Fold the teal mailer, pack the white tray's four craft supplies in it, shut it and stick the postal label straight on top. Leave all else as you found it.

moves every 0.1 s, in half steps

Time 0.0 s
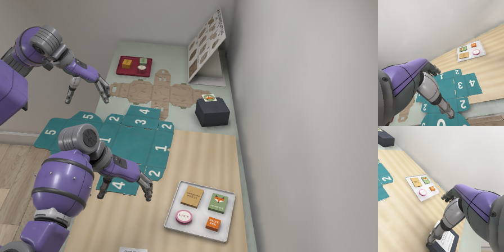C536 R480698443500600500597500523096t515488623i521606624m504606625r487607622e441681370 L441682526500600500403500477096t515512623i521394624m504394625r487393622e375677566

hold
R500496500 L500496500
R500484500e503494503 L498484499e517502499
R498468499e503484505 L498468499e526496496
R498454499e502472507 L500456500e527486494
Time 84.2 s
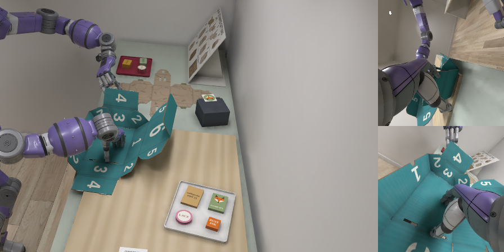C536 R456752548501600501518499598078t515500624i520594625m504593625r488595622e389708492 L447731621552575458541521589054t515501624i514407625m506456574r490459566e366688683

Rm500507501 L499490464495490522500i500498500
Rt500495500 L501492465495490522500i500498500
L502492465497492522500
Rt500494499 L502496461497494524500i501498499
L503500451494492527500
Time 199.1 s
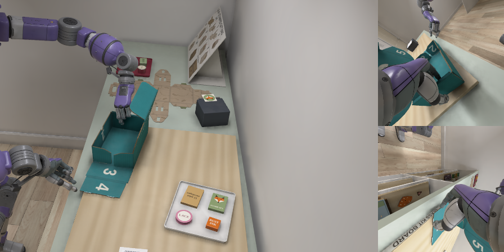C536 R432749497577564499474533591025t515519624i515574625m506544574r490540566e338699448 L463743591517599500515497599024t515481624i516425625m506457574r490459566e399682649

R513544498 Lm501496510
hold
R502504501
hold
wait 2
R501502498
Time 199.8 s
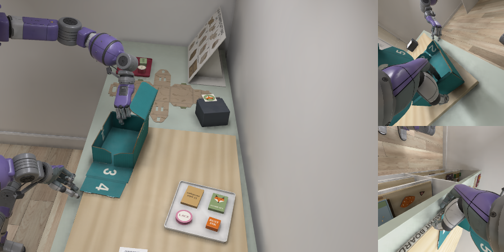C536 R433755497577564499474533591025t515519624i515574625m506544574r490540566e339703450 L463743591517599500515497599024t515481624i516425625m508457574r490459566e399682649

hold
Lm498496510
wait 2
R524502497
R543500497502500501500
R539488497508498500500
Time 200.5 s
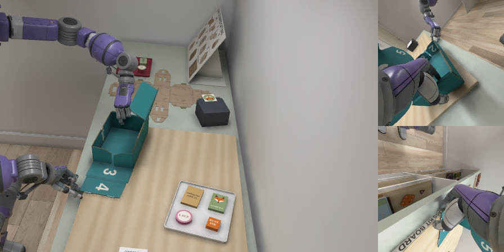C536 R437755497577564500474532591025t515519624i515574625m506544574r490540566e341705451 L463743591517599500515497599024t515481624i516425625m506457574r490459566e399682649

R520478496515494498500
R516470495519492500500
R521468498521494500500
R518464502522496505500
R511460505524496505500e515496500
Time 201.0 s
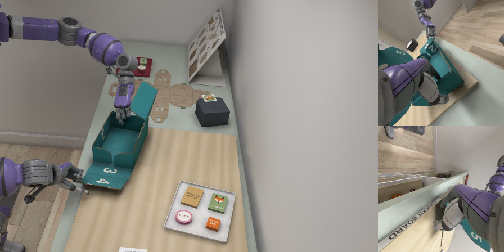C536 R441748497576564514469518593025t515519624i515575625m506544574r490540566e344707453 L463743591517599500515497599024t515481624i516425625m506457574r490459566e399682649

R510448516525498508500
R511442524524502512500i499498500 Lm499496509
R510450528521504515500
R508466528519506514500
R506474527518506516500
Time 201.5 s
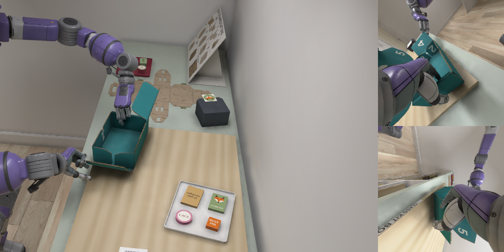C536 R443736502570567524469498595025t515519624i515574625m506544574r490540566e349706454 L463743591517599500515497599025t515481624i516425625m506457573r490459566e399682649

R506476529516508515500
R508478530514508517500
R507482531513510519500
R509482532512510521500 Lm500496510
R508484534511510520500i500501500
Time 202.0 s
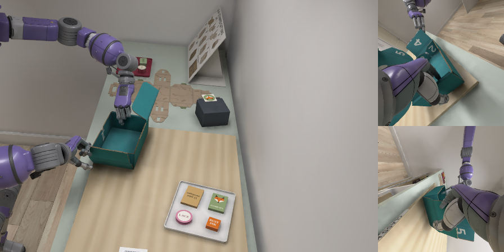C536 R443730510562573529477482596024t515519624i515573625m506544574r490540566e353706455 L463743591517599500515497599025t515481624i516425625m506457573r490459566e399682649

R510486535511510520500
R510490535509510519500i500502500
R510492535509508519500
R512492537509508519500
R515496545513508525500
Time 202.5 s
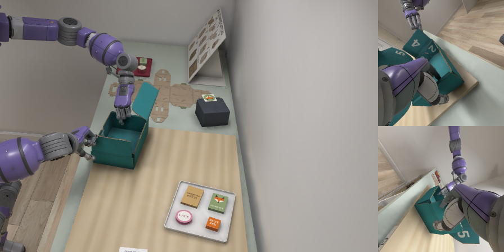C536 R445727520550581531490470595025t515519624i515574625m506544574r490540566e359706459 L463743591517599500515497599025t515481624i516425625m506457573r490459566e399682649

R521502553516508530500
R526512558516504528500e547510538
R528518553514500521500
R528524544512498516500
R530532537510496514500i499504501
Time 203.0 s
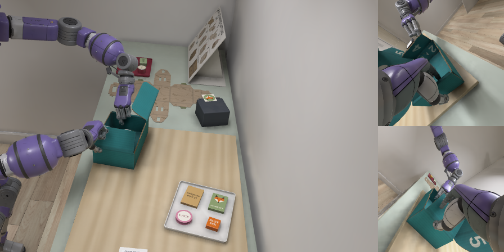C536 R449729533533586540500458591023t515519624i516571625m506544574r490540566e369709468 L463743591517599500515497599025t515481624i516425625m506457573r490459566e399682649

R528534523509498511500
R523534513505500510500i499505501
R515530507491502514500
R508526507477504520500i499502500 Lm500497510
R506522508466508517500i499500500
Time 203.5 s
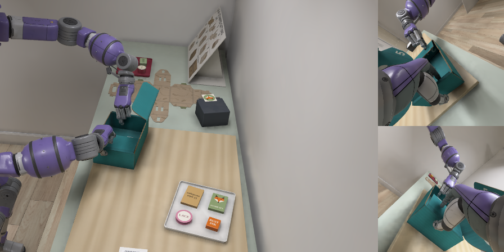C536 R453737537522590538506460591026t515519624i514577626m506544574r490540566e376710474 L463743591517599500515497599025t515481624i516425625m506457574r490459566e399682649

R505520510463508512500 Lm499497510
R504518508460506507500i500498500
R506520508461506505500
R506520508460506500500i501498500
R504524508461508498500i501497500
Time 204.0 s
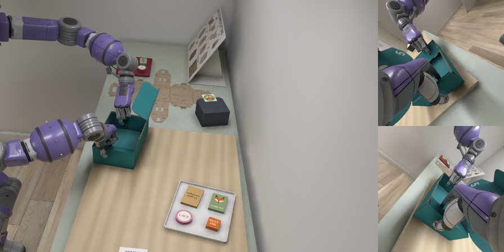C536 R454741538518598505513493599026t515519624i514576626m506544574r490540566e382704476 L463743591517599500515497599024t515481624i516425625m506457574r490459566e399682649

R505524506461508498500
R503524505460508500500
R505522504460508500500e528480523
R506520502463508499500i501498499e526482525
R504516501475506499500
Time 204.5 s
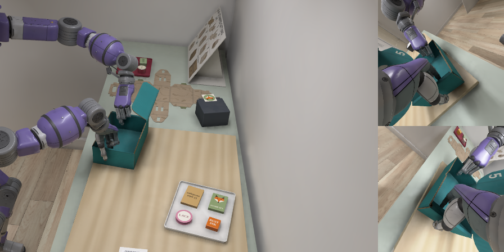C536 R454746538518594470520526594025t515519624i515574625m506544574r490540566e388699482 L463743591517599500514497599024t515481624i516425625m506457574r490459566e399682649

Lm500497509
Ri500499500
R503502499
Rt500502500i500502501
R505502497t500505500
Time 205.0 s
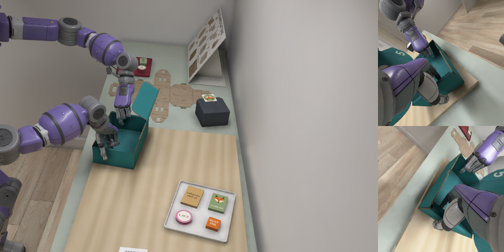C536 R454747538518592466522530593025t515519624i515574625m506544574r490540566e389699483 L463743591517599500515497599024t515481624i516425625m506457574r490459566e399682649

R506502495500498500500
R506500494t500504500
R502498492t500504499i500493499
R502498492t500505499i500491499m500500498r500500499
R500498492t500505499r500500498
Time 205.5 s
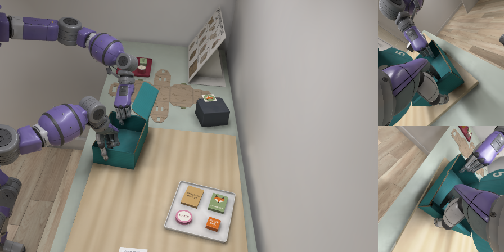C536 R455746537519592466521530593018t516526624i515574625m506544574r490540566e389699482 L463743591517599500515497599024t515481624i516425625m506457574r490459566e399682649

R500498492i501492499m500500497
R500498494t500503500i501493499r500501498
R502498494t500503500i501493499
R502498494i500493499
R502498494t500502500i500493499
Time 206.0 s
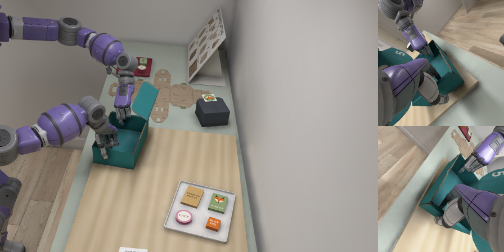C536 R454745535519592466521530593011t516531623i515571625m506544571r490541563e388698481 L463743591517599500515497599024t515481624i516425625m506457574r490459566e399682649

Rt500502500i500492499
Rt500502499
Rt500502499
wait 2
R501494496515498500500
R501488496531494501500
R501486496539492504500t500504499i501491498
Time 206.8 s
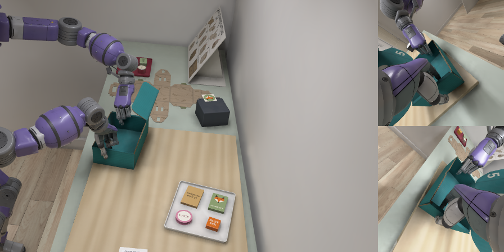C536 R454744535519595476519520596009t516532623i515568625m506543571r490541563e386699479 L463743591517599500515497599024t515481624i516425625m506457574r490459566e399682649

R503488497539492502500t500506499m500500499r500500499
R503490497539492502500t500507499i501492498
R504490493539492502500t500510498i501492498r500500499
R502494492540492500500t500512497i501492498m500500499r500500499
R502498494539494497500t500513496i501491498
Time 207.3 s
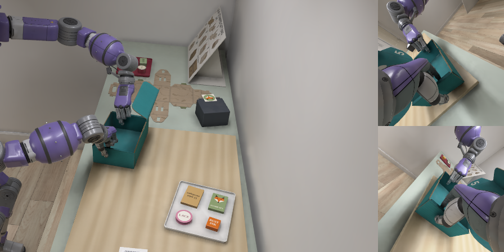C536 R454741535518598507512490599007t516532624i516565624m506543570r490541562e381704475 L463743591517599500515497599024t515481624i516425625m506457573r490459566e399682649

R503502497523498499500t500513496i501490498r500500499 Lm500496509
Rt501515495i502489497
R503500503502500501500t501516495i502487496m500501499r500500499
Rt501517494i502487496
Rt501518494i501487496
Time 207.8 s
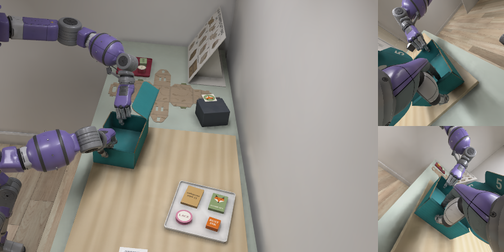C536 R454741535519596522511476596004t516534623i516561624m506544568r490541561e379707474 L463743591517599500515497599024t515481624i516425625m507457573r490459566e399682649

Rt501519493i501487496m500500499r500500499
Rt502520492i502486495
R503506503t502521492i503485495m500500499r500501499
R503512503t502522491i503484494m500500499r500501498
R503516505t502523491i502483493m500500498
R501520504t502524490i502481492 Lm499496509
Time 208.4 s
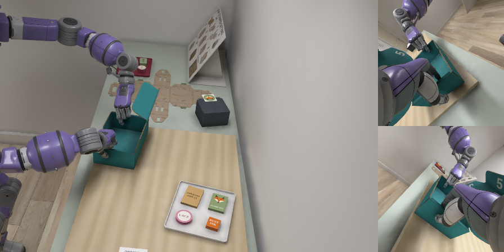C536 R454742535519596522511476596003t516535623i516561624m506544566r490542558e378707475 L463743591517599500515497599025t515481624i516425625m507457573r490459566e399682649

R501528504t502523490m500501498r500501498
R503534505m500501498
R503540505t502521491i504478491 Lm498497509
R503544505t502521492m500500499
R503544505i504478492m500500499
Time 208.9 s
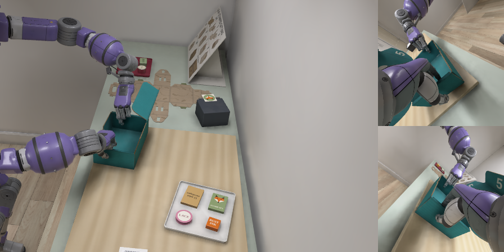C536 R454743535520595523510474596003t516536622i515562624m506545564r490543556e378708475 L462743591517599500515497599025t515481624i516425625m505457574r490459566e399682649

Rt502520493
hold
hold
R500550506t502518494i503481493r500500499
R500554506t502516495i503482494
R500554506t501515495i502483494
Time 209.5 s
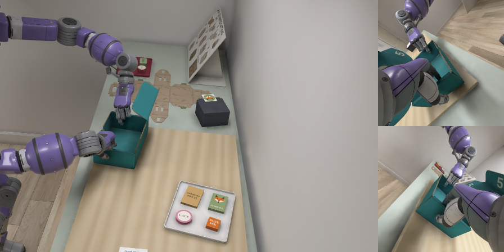C536 R454744535520595524511474596004t515536622i516564625m507545562r490543556e378709475 L462743591517599500514497599025t515481624i516425625m505457574r490459566e399682649

Rt502514496i502483495 Lm501497509
hold
Rt502513496i502484495
R501546504
R501550504
R501556504
Lm500498508
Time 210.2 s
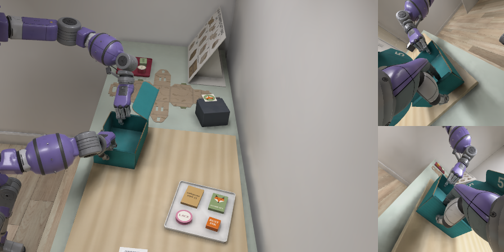C536 R455745535521595524510474596005t514535622i515564624m507546561r490543555e378709475 L462743591517599500515497599025t515481624i516425625m507457574r490459566e399682649

hold
R499556502
hold
R499552502t502510497i502489497
R499538502494496505500t501503499i501496499m500500501e505500506
R501522503t500499500i500501500
R502506501494496505500t500499500i500501500 Lm499497509
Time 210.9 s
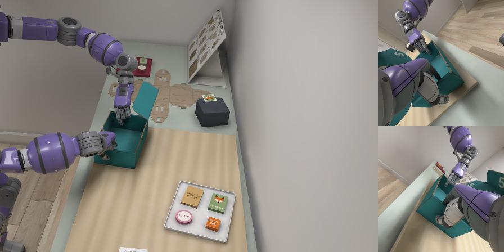C536 R455745535520595523509475596008t514533622i515565624m506547561r490543555e379708475 L462743591517599500515497599024t515481624i516425625m507457573r490459566e399682649

R501492503492498504500t500499500i500501500m500500501
R503486505486500504500t500498500i500501500
R503486505480504504500t500496500i500501500m500499501r500500501 Lm498497510
R503494505476504503500t500497500
R504504508475504501500t500498500
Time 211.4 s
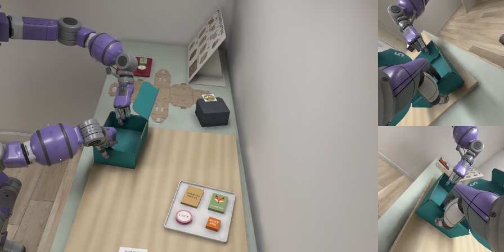C536 R455742536517598510511488599015t514528623i515571625m507546562r490543556e382704476 L462743591517599500515497599024t515481624i516425625m505458573r490459566e399682649

R504508508473504498500
R504512508473506498500t500501500
R504516508469506499500t500501500 Lm500496510
R504522508465506499500i500498499
R509522505465508498500i501498499 Lm501496510
